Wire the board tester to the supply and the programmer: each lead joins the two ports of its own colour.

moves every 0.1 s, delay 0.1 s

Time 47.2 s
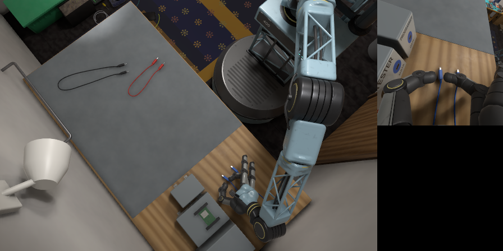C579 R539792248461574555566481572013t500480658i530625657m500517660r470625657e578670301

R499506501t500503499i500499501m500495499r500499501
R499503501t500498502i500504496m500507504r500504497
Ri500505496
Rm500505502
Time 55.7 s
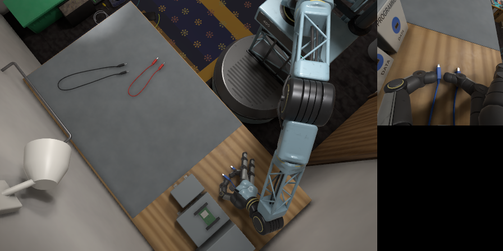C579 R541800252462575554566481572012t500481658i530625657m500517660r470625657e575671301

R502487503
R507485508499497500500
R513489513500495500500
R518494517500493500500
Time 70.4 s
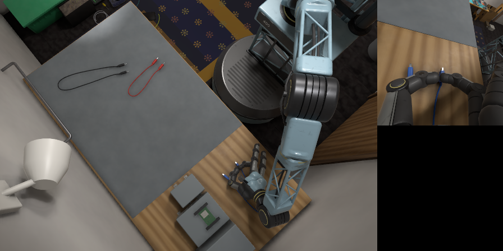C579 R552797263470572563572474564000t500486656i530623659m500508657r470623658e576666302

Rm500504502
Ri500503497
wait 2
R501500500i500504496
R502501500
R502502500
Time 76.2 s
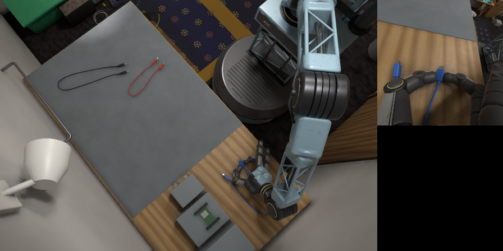C579 R557800267465573559573482565012t500481658i530622659m500517660r470625657e580663303

R500492500t500501500i500503498m500498500
R499490499502501498500t500505500m500495500
R499490499504502496500
R497494499504503495500t500501500m500499500
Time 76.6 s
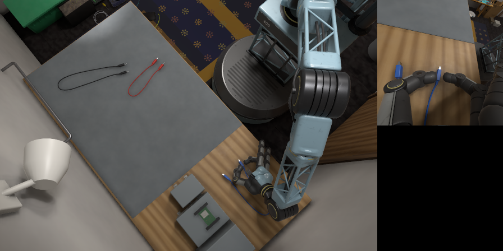C579 R557797267467573560574480565010t500482658i530624658m500515660r470625657e579661303

R498497499503503496500t500505497i500498502m500491495r500498501
Rt500500501i500501500m500499500r500499500
Rt500501500m500498500
Rt500507496i500497502m500489494r500497503
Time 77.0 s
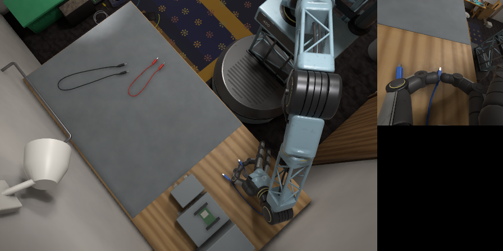C579 R557796267472572564574474562001t500485657i530624658m500510658r470623658e576663303

Rt500501500i500499500m500501501r500502499
Ri500503497
Ri500503497
Rt500499501
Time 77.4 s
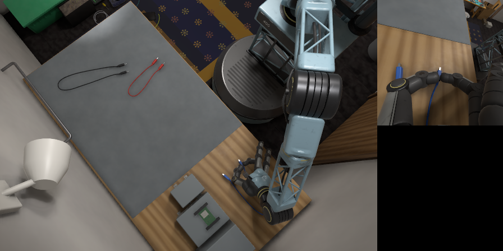C579 R557796267472572564575475562001t500486657i530620661m500511659r470625657e576663303

R498500499501504500500i500503497
R495501498501511499500i500503497e480513501
R494502498501513499500i500503497e473516502
R495503500500509500500e477512503
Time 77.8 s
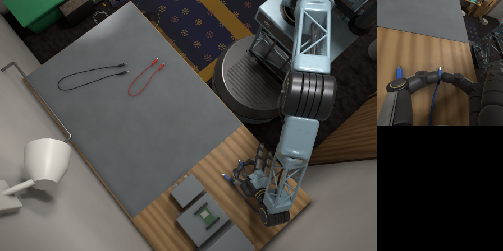C579 R556796266478572566580474554002t500486658i530617663m500512660r470625657e574666303

R500503500500503500500e486507503
R501504501e490506502
R499504501e492505501
R499503501
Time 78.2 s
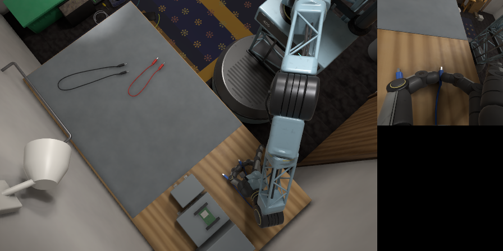C579 R556798266481571568582473551003t500486658i530616665m500512660r470625657e566669304

R500502499
hold
R500500500
Rm500500501
hold
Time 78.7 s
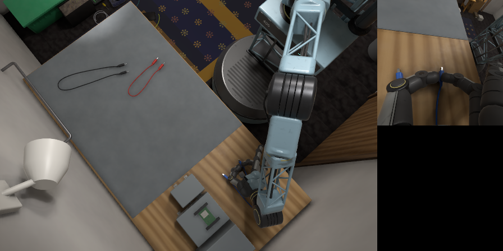C579 R555798266482571568582473551003t500486658i530616665m500512659r470625657e565670304

hold
Rm500501501
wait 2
R502501501
R503501502
R505501503m500501502
R505501503
R505502504m500502502
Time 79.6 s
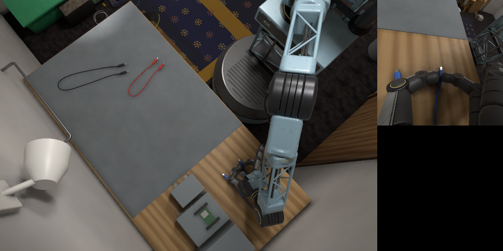C579 R556798267481571567582474551002t500486658i530616665m500511659r470625657e566670304

R505502504m500502502
R504502503
R504501502
R504501502m500499499
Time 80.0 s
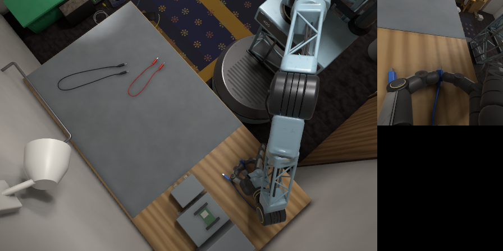C579 R558798268481571567582474551005t500486658i530616665m500514661r470625657e566669304

R503501502
hold
Rm500499499
hold
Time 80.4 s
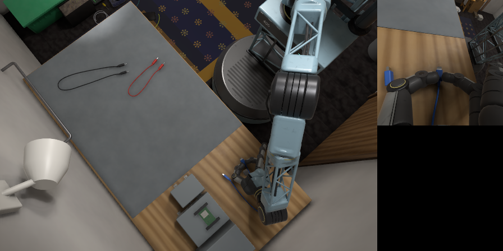C579 R560799268481571567582474551004t500486657i530616665m500513661r470625657e567669304

hold
R498501500499500501500t500500501
R497501499499500502500t500497501m500502500
R497502498498500503500t500495501m500503500
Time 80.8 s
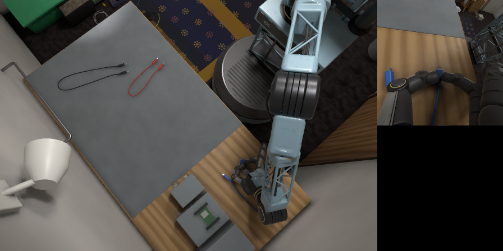C579 R559799268481572567582475551003t500486657i530616665m500513660r470625657e567668304

R497502498498500503500t500494501
R498502499498500503500
R499501500498500503500t500499500
hold
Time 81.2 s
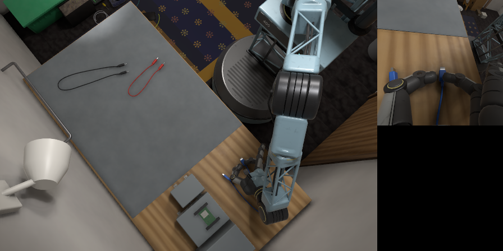C579 R558800268478572565583479551011t500481658i530616665m500515660r470625657e568668304

R501500501499500502500t500501500
hold
hold
hold
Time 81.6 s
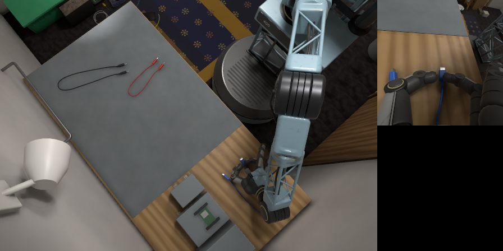C579 R558800268476573564584482551010t500482658i530616665m500515660r470625657e569667304

R501501501
R502502502
R503502502
R504502502
R504502502m500502502
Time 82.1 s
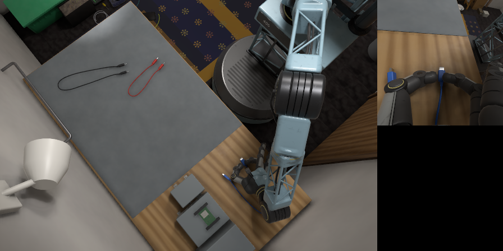C579 R559800268476573564584482551009t500482658i530616665m500515659r470625657e569667304

R504502502
R502502502
Rm500503503
hold
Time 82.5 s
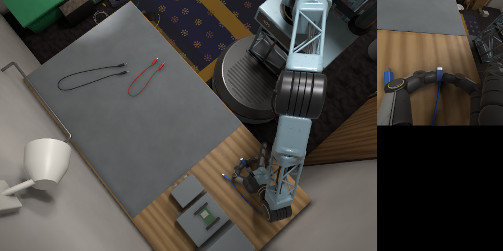C579 R560800269476573564584482551009t500482658i530616665m500514659r470625657e569666304

hold
R501501501m500504504
hold
R501501501t500501499m500505504
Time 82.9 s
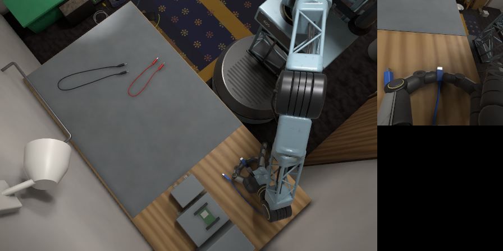C579 R560800269476573564584482551010t500482658i530616665m500515659r470625657e569666304

hold
Rt500501500m500499500
R500501500m500497498
hold
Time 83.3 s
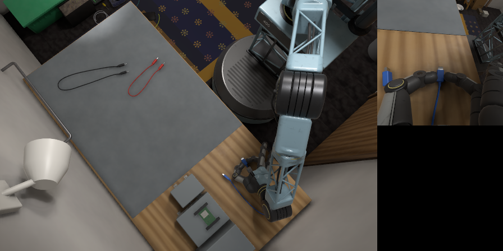C579 R560800269476573564584482551013t500482658i530616665m500518662r470625657e569666304

hold
Rm500499499
hold
Rm500499499
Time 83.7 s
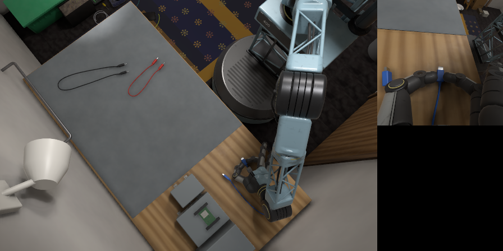C579 R560801269476573564584482551011t500482658i530616665m500516661r470625657e569667304

Rt500499500
Rm500499499
hold
Rm500499499
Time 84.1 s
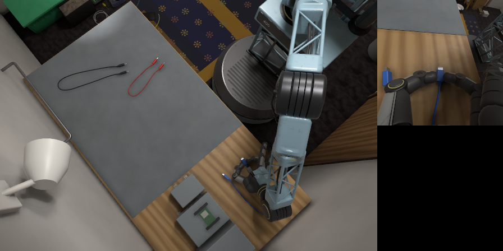C579 R560801269476573564584482551011t500482658i530616665m500516660r470625657e569667304

Rt500500499
Rt500504500i500509492
Rt500504498i500508493m500494497r500499501
R500501500t500511494i500504496m500482490r500496504
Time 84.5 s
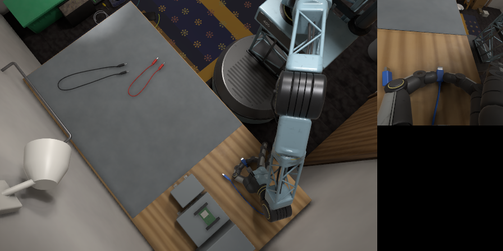C579 R560801269476573564584482551010t500482658i530618663m500516660r470625657e569667304

Rt500516489i500498501m500473482r500492507
Rt500517489i500495504m500472481r500491507
Rt500519487i500496503m500469478r500491507
Rt500521485i500497502m500466475r500492506
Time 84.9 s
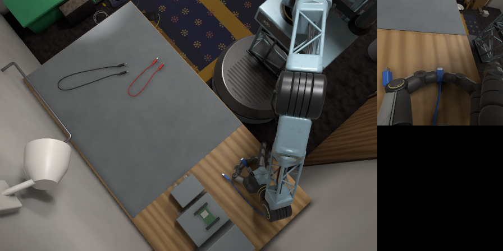C579 R560801269476573564584482551009t500483658i530612668m500516660r470616664e569667304

Rt500523483i500498501m500464472r500492505
Ri500499500r500492505
R500501501r500494504
Ri500503498r500492505
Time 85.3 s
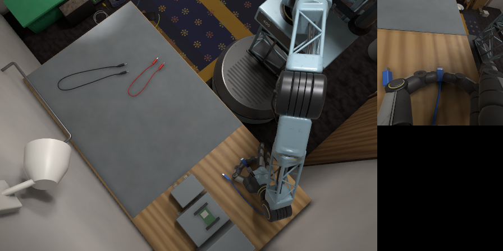C579 R560801269476573564584482552009t500483658i530605672m500516660r470609669e569667304

R500500501500499500500r500493504
R498493500499496501500r500496502
R495485499499491502500r500496502
R492478499500486503500r500495502
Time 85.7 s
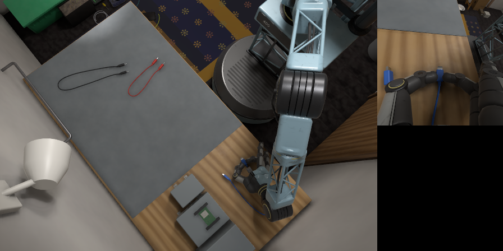C579 R560799269474573563582482554009t500483659i530604673m500515660r470604672e569666305

R490476499501483504500r500495502
R488477499501481505500r500495502
R488479499500481505500m500465473r500495502
R489482500501481505500
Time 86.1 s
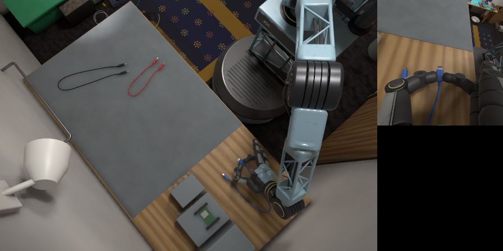C579 R555790268456571555568485572009t500483659i530604673m500515660r470598675e574657307

R488484499501481506500
R488486500501481507500
R488486500500481506500
R487487500499481506500
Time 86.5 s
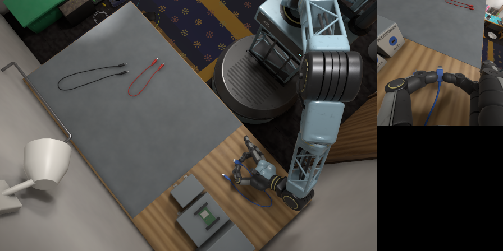C579 R550784268438566542548489587009t500483659i530604673m500515660r470595676e580649310

R486489500499481505500
R487491500498480504500
R487493500498480503500
R485494501497480502500
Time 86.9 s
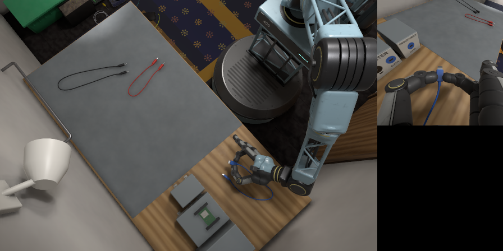C579 R545780267427563525526492596009t500483659i530604673m500515660r470595676e584641314

R485497501498481500500
R485499501498481499500
R485500501498481497500
R485503501498481496500
